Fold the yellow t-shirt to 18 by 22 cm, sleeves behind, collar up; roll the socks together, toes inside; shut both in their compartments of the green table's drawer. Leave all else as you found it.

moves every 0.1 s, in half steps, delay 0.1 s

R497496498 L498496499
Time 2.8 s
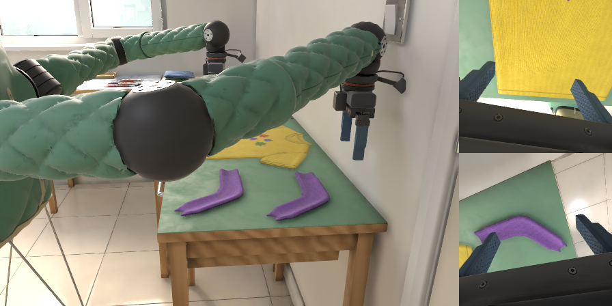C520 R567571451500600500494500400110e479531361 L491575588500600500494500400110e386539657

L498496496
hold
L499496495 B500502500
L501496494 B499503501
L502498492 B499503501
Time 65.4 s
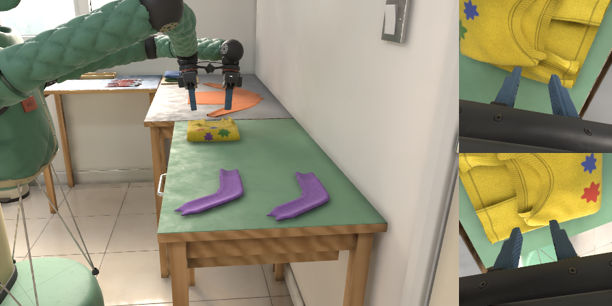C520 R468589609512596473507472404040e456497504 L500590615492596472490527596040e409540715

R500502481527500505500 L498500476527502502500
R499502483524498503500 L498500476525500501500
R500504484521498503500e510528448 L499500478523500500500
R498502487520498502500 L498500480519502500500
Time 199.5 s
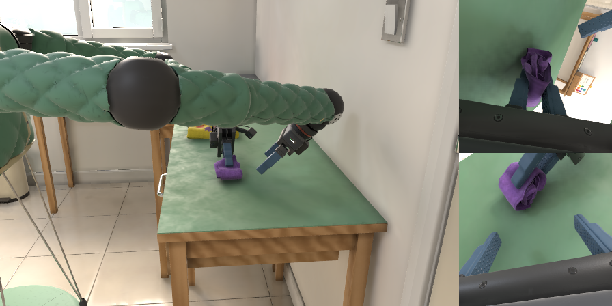C520 R524596494435574517526500597106e465528403 L501601496510551415506414449018e430553649

L497504501524500503509
L498500503533500503500
L498502508537500504506e538422464
L496500507539500505500e538420460
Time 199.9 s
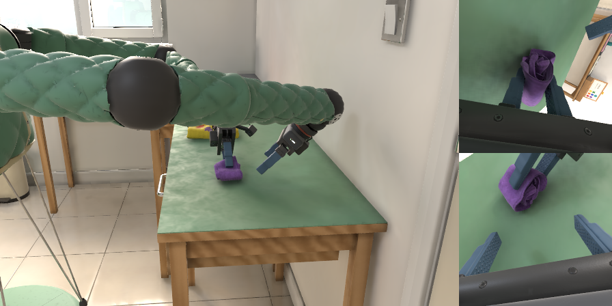C520 R524596494435574517526500597106e465528403 L501602496509563423507422438027e434543647

L497498510539500505514e538428451
L496500511536500505500e534442455
L498500515536500505510
L496498514535500504500
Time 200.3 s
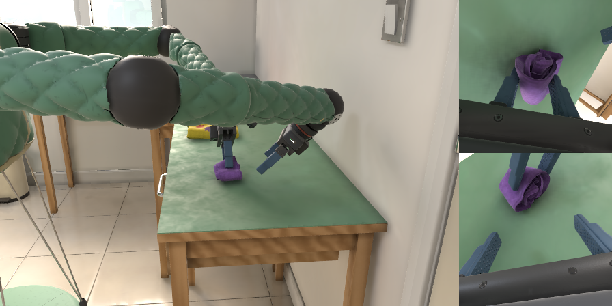C520 R524595494435574517526500597106e465527403 L501602498507581442510441420041e441526639

L497498517531500502512
L496496514528500503500
L496496514526500504508
L496492514520500502500
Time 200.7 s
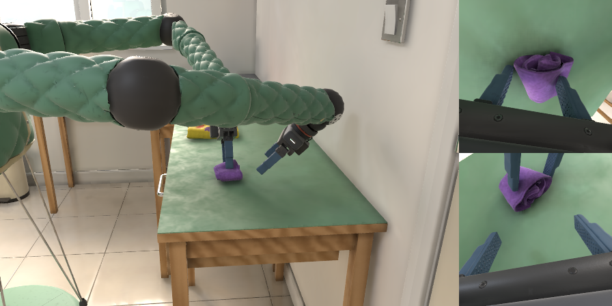C520 R524596494435574517526500597106e465528403 L500603501505592461511461408062e445516632

L496486514516500500506e511478474
L496476511513500501500e509476477
L495466509513500501506
L497464510511500502500
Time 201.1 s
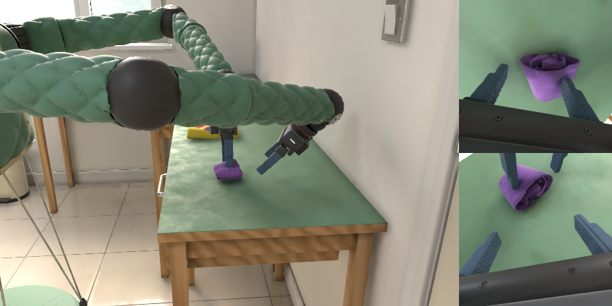C520 R524596494435574517526500597106e465528403 L500600504503597474511474404083e446507627

L498466508509500501500
L500478504
L497490501502500501500
L497498501
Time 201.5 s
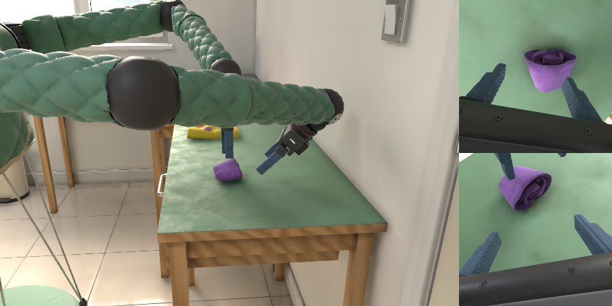C520 R524596494435574517526500597106e465528403 L500594505503598479512479403082e446504626

hold
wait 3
L498496503
hold
hold
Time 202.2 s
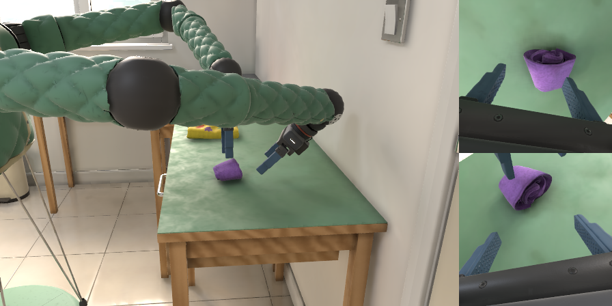C520 R524596494435574517526500597106e465528403 L500594505502598479512479403082e446504626

hold
R495490488500506496496
R494484475501510491490
R492476463500516488500
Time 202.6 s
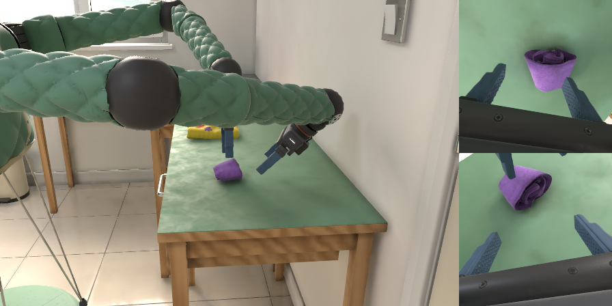C520 R523595492437575519529500596105e463527398 L500594506502598479512479403082e446504626

R491472457498518487493
R490470450498522485500e475480441
R488472449497522482494e467476434
R487472451498524480500e464480432
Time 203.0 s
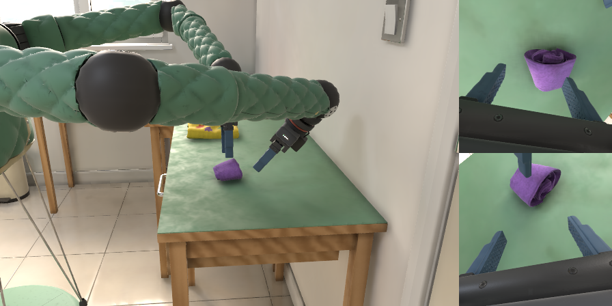C520 R522591484446581525539498592089e458523387 L500594505502598479512479403082e446504626

R484474456500524481495e465488437
R481482461499524483500e463490441
R479486469497524482494
R474490473497524482500
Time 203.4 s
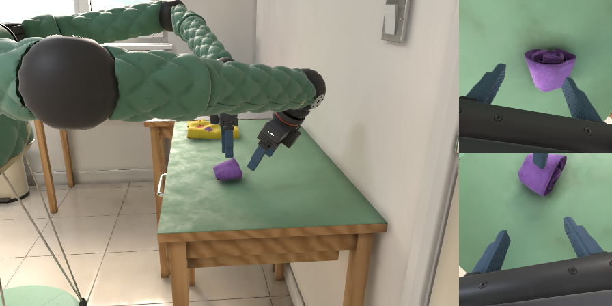C520 R519586474463587532554493584078e449517370 L500594505502598479512479403082e446504626

R467490473498526480495
R460492474497526477500
R454492475497528477495e453490446
R449492477499530478500e448484446
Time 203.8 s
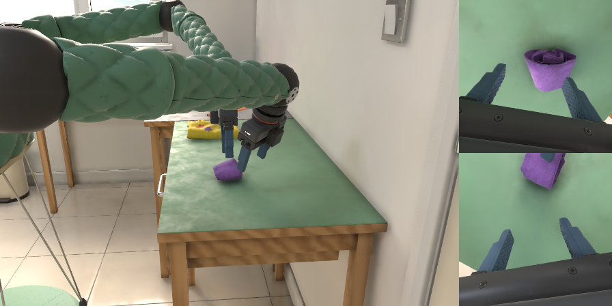C520 R512585468485593535568484571062e435513353 L500594505502598479512479403082e446504627

R445494479499530478495e447490448
R444494481497530477500e452496455
R445494483497528477495e454498459
R444494485497528477500e458494466
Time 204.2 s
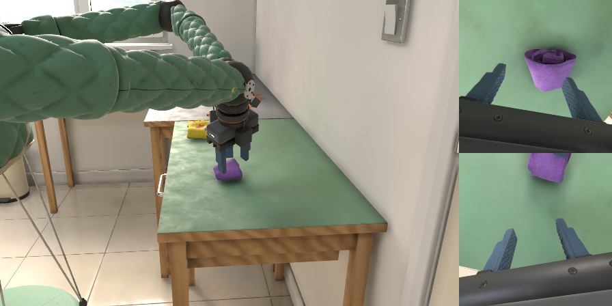C520 R501584463508594534579473555052e422510342 L500594505502598479512479403082e446504627

R444496488496528479495
R447496492496528479500
R446498496498528480497
R445500498497528477500
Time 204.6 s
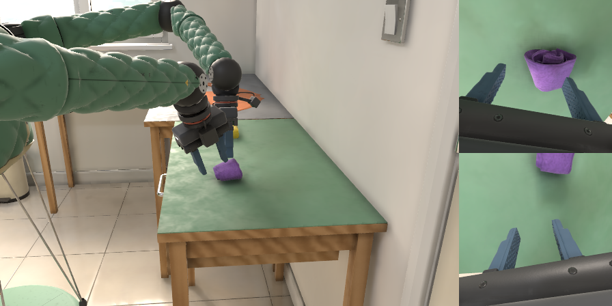C520 R491584461526592529583463541047e416510337 L500594505502598479512479403082e446504627

R444502500497530477497
R444502500497530477500
R443502501497530477496
R448502502497528477500e516512512
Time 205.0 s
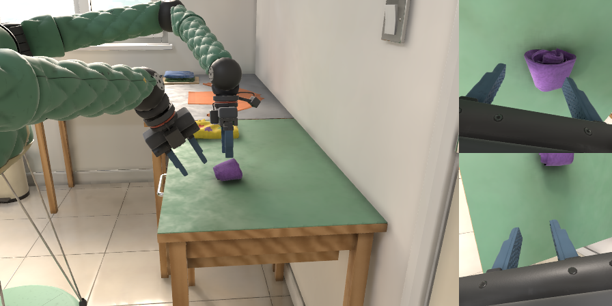C520 R480585460546586520583450524041e412512333 L500594505502598479512479403082e446504627

R451502501498526480497
R458500501499524483500
R467500501498518487500
R480500502498510492500
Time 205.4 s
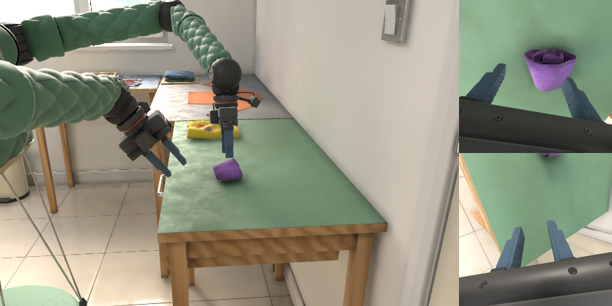C520 R470586460562578508577437508034e415516335 L500594505502598479512479403082e446504626

hold
hold
hold
hold
hold
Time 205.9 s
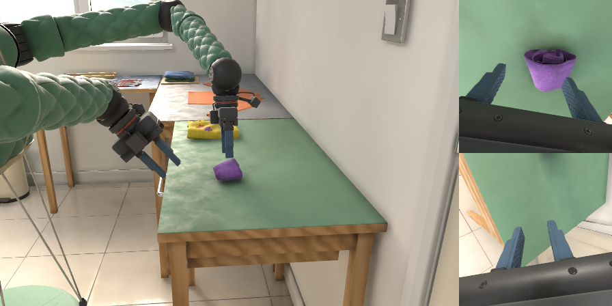C520 R468586460564576506576436507034e416516336 L500594505502598479512479403082e446504626

R497498505
hold
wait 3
L498498499
L501498498 B499501500
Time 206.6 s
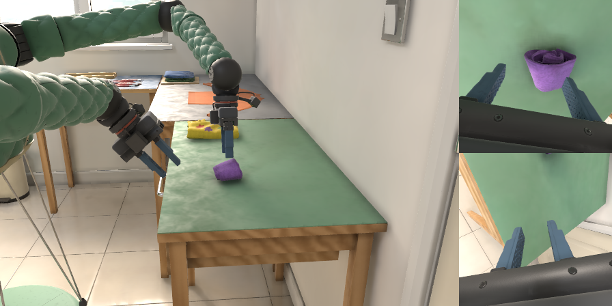C520 R468586460564577506576436507034e416516336 L500594505502598479512479403082e446504626

L502496497 B498502500
R498496503 L504496498 B497503500
L505496496 B496504500
L507498492 B496504499
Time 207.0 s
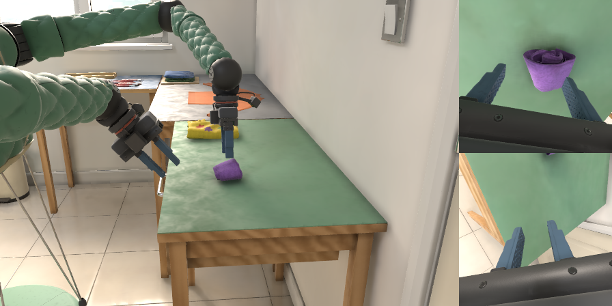C520 R467586461564577506576436507034e415516337 L500594505502598479512479403082e445505626

L508498491 B495505499
L511498490 B494506500
L511496490e513504475 B494506500
L511494490 B494507500
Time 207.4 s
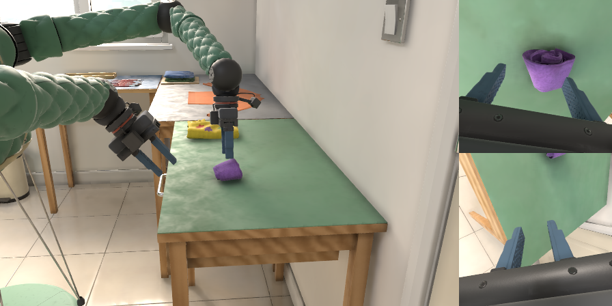C520 R465586463564577506576436507034e413516339 L500595505502598479512479403082e445505626

L513496487 B493508500
L513500487 B492508500
L515498486 B492508500
L517496482 B491509500
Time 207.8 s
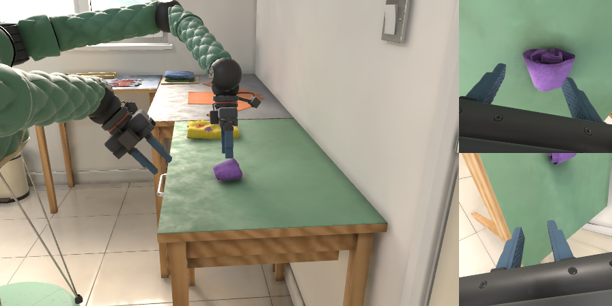C520 R462586466564577505576436507034e409516342 L500595505502598479512479403082e443505625

L517496482 B490510500
L518496481 B490511500
L519496483 B490511500
L522496483 B490511500
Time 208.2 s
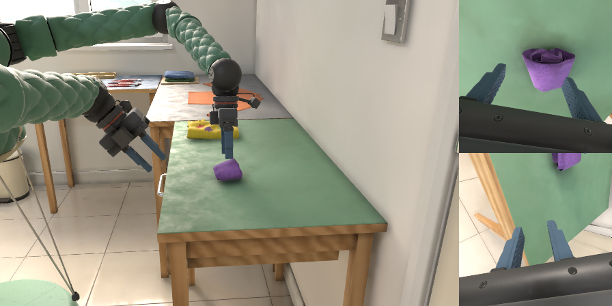C520 R457586470564577505576436507034e405516346 L500594504502598479511479403082e441506624

L522498478 B489512500
L521496476 B488512500
L521496480e514514464 B488512500
L521496480e516510458 B488512500
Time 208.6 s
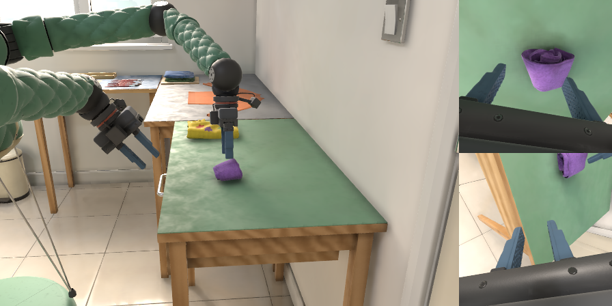C520 R452586474564577505576436507034e400516351 L500594504502598479512479403082e438508623

L522498478 B488513500
L525498478 B488513500
L525496478 B488513500
L523496477 B488513500
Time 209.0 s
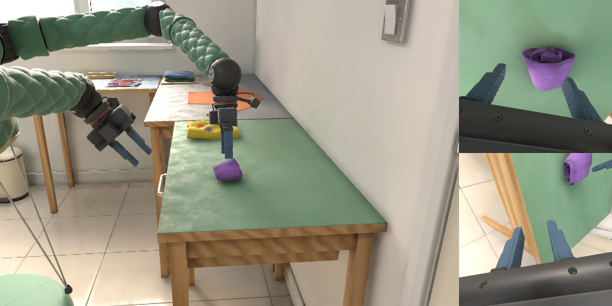C520 R448586479564577505576436507034e396516355 L500594504502598479511479403082e435508622

L523498477 B487514500
L523496477 B487514500
L524494479 B487513500
L523496477 B488513500
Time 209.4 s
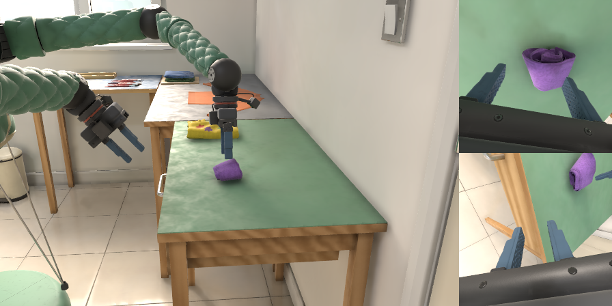C520 R442586484564577505576436507034e390516360 L499595505502598479511479403082e432510620

L524498475 B488513500
L525498478 B488513500
L522496478e510514452 B488512500
L521496480 B488512500
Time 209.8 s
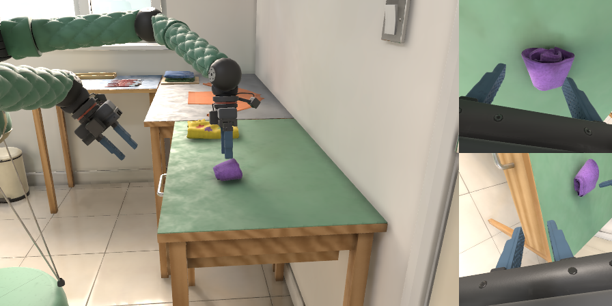C520 R436586489564577505576436507034e384516366 L499595504502598479512479403082e427512618

L522494478 B488512500
L521498480 B489512500
L521496480 B489512500
L520498482 B490511500
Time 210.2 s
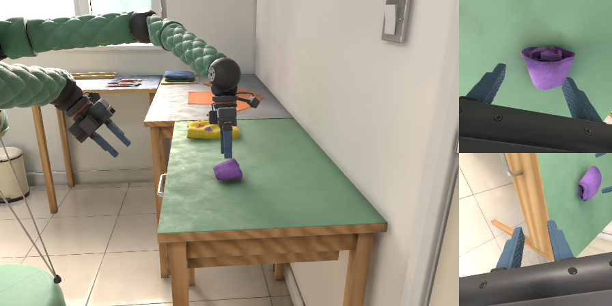C520 R431586493564576505576436507034e380516370 L499594504502598479512479403082e424513616

L519496483 B490510500
L517496482 B490510500
L515496483 B491510499
L514494485 B492509499
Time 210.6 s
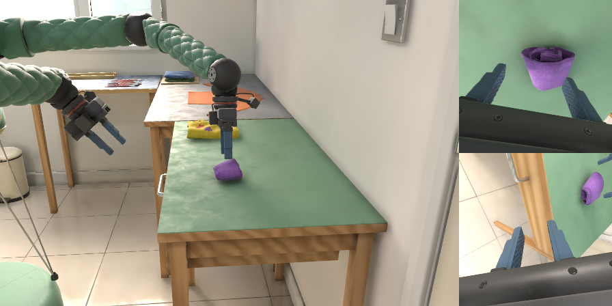C520 R426586498564577505576436507034e374516375 L499594504502598479512479403082e419516613

L514498485 B492508500
L514498488 B492508501
L513496489 B493508500
L511494490 B494507500
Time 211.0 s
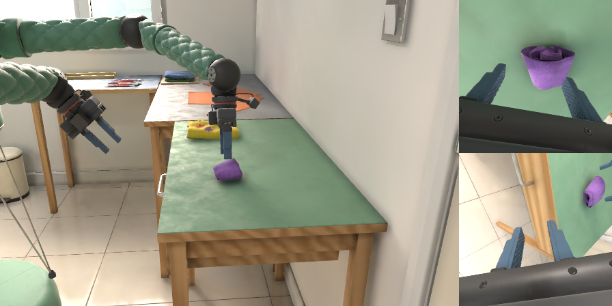C520 R423586501564577505576436507034e371516378 L499594504502598479512479403082e416518611

L508496491e501514463 B494506500
L509496493e500510465 B495505500
L507496492e502514462 B496505500
L506496494e502520466 B496504500
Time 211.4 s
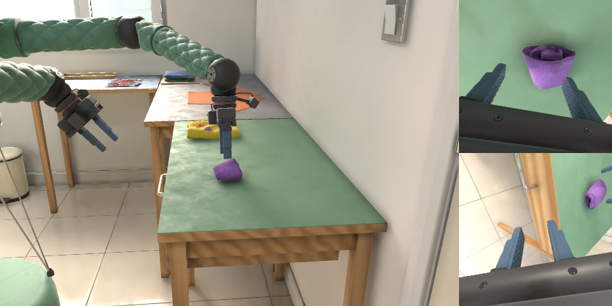C520 R420586503564577505576436507034e369516380 L499594504502598479511479403082e414517610

L505498496 B497503500
B498502500
L498496499
L500496500 B499501500
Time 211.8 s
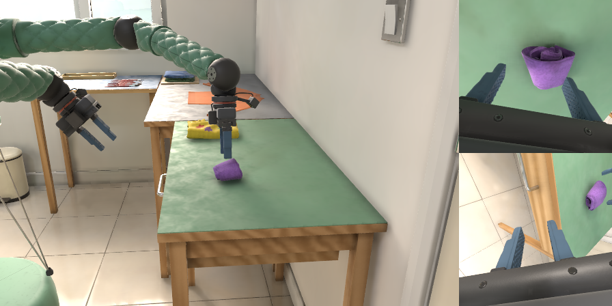C520 R419586505564577505576436507034e368516381 L499595504502598479511479403082e413518609

hold
hold
hold
hold
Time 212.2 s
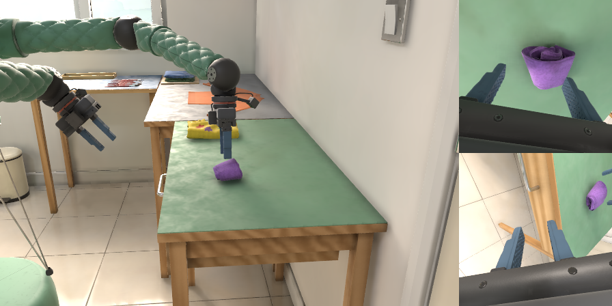C520 R419586505564577505576436507034e367516381 L499594504502598479511479403082e413518609

R508514514
R518530529
R527548544
R532554552
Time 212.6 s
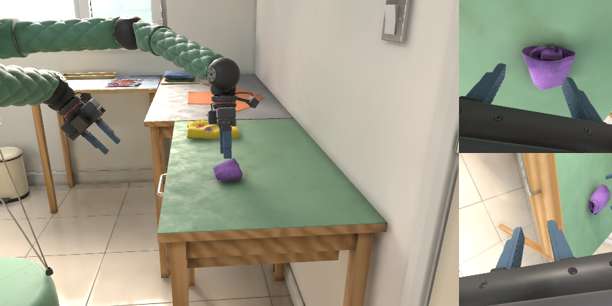C520 R423592510564577505576436507034e374518386 L499594504502598479511479403082e413518609

R536564556e568530561
R538568557500500500497e567534568
R539568556e560540563
R538566553e553542559 Le501518479
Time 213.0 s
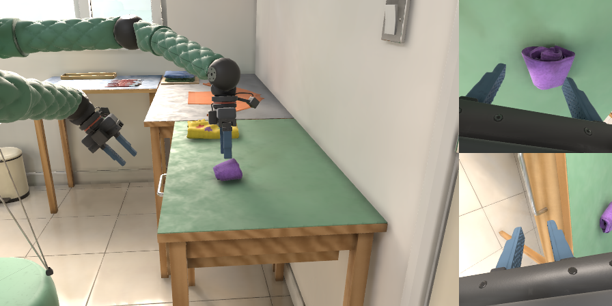C520 R430605520564577505576436507031e385523396 L499594504502598479511479403082e413518609

R539562544e542538551
R537554536e532536540
R532546524e524532535
R530540516
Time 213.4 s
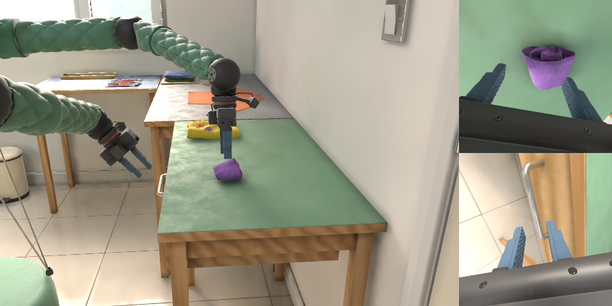C520 R438617528564577505577436507031e394530407 L499595504502598479511479403082e413518609

R530536513
R527532509
R524530510
R524524507
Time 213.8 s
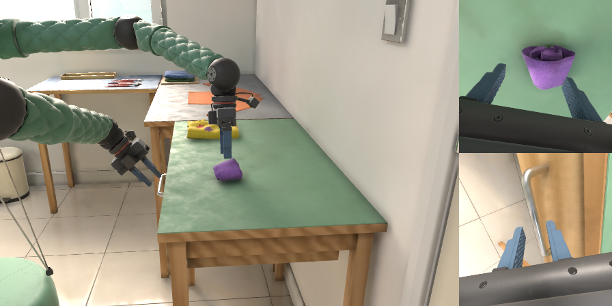C520 R445626530564577505577436507031e397535411 L499594504502598479511479403082e413518609

R520520505
R515518502
R511514502e506510513
R510510503e507504511
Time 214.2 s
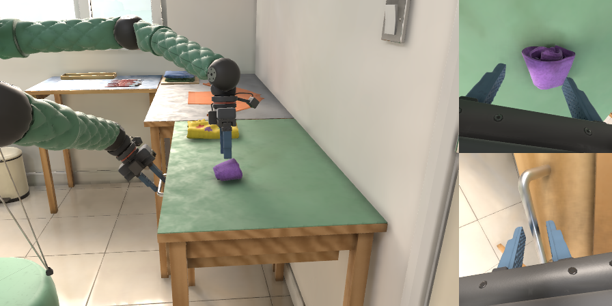C520 R449631531564577505576436507031e398538413 L499594504502598479511479403082e413518609

R505504503 L496496502
hold
hold
hold
hold
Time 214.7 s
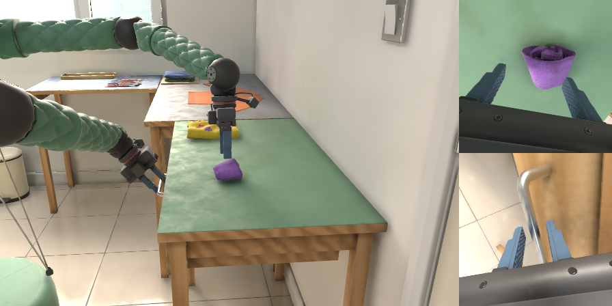C520 R450632531564577505576436507031e399538414 L499594504502598479511479403082e413518609

hold
R498496503
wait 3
R497496501500500500469
hold
R499498502
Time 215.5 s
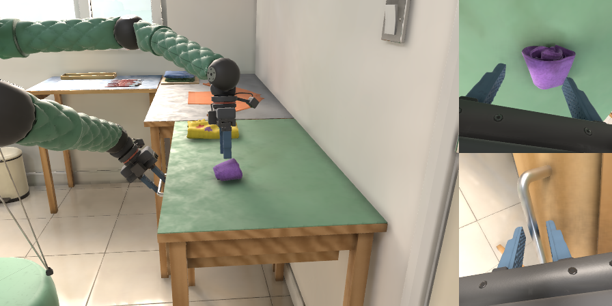C520 R450632531564577505576436507031e399538414 L499594504502598479511479403082e413518609

R499498502
hold
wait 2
R495500501
R488500500
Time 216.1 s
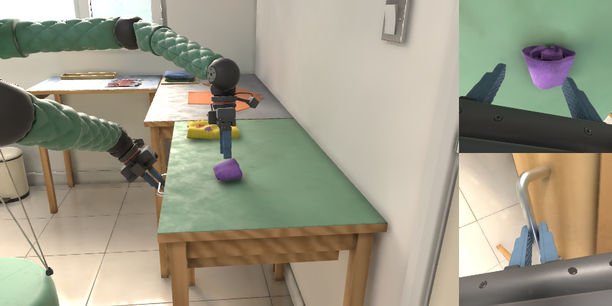C520 R450631531564577505576436507012e399538414 L499594504502598479511479403082e413518609

R484500500
R477500500
R472500500
R466500498
